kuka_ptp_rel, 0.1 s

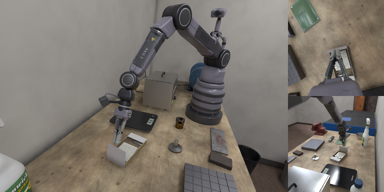R joints -53 61 85 -130 -19 -70, 311 494 94, 2 44 -90, 97 -21 -8, 0. Camera 118 865 422, 26 -89 -37, -95 -31 7

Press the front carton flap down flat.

PTP_REL {A1 -0.12, A2 1.19, A3 -1.12, A4 0.54, A5 0.10, A6 -0.51}
GRIP(0.3)
